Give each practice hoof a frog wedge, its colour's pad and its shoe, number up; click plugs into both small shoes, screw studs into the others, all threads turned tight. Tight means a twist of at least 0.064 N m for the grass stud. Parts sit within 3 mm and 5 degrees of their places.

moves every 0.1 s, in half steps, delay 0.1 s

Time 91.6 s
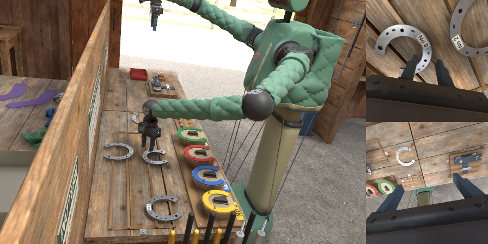C526 R465578700500600500480500598110e530542808 L483698557500600500419500559040e586596496

L506526502
L506530502
L504526501e481514516
L502514501
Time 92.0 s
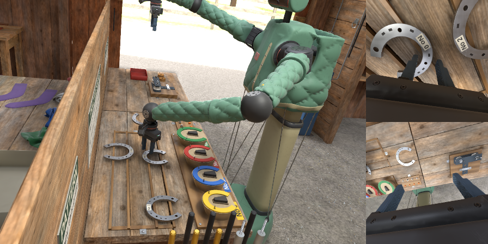C526 R465578700500600500480500598110e530542808 L484703557500600500419500559040e585598497

hold
hold
L502496501500500500460
hold
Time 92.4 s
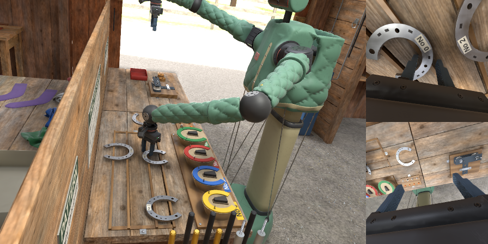C526 R465578700500600500480500598110e530542808 L484705557500600500419500559040e584598498

hold
hold
hold
hold
L507470492
